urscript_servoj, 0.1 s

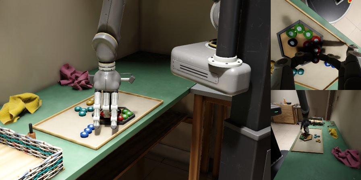R joints -35 43 2 124 -4 15 -110, 386 260 41, -2 2 -100, -80 60 3, 16, tips 0 -22 158, 30 110 169, 0 17 160, -30 108 170. Torso joints 831. Camera -651 875 589, 76 -54 -35, -58 -81 0
servoj([-0.6167, 0.7521, 0.0413, 2.1685, -0.0720, 0.2639, -1.9132])
rq_move(228)
set_thumb([0.000, -0.022, 0.158])
set_index([0.030, 0.110, 0.169])
set_middle([0.000, 0.017, 0.160])
set_ring([-0.030, 0.108, 0.170])
set_torso([0.831])

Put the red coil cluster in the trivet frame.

servoj([-0.6169, 0.7580, 0.0413, 2.1661, -0.0716, 0.2597, -1.9115])
rq_move(253)
set_thumb([0.000, -0.020, 0.157])
set_index([0.030, 0.115, 0.165])
set_middle([0.000, 0.014, 0.159])
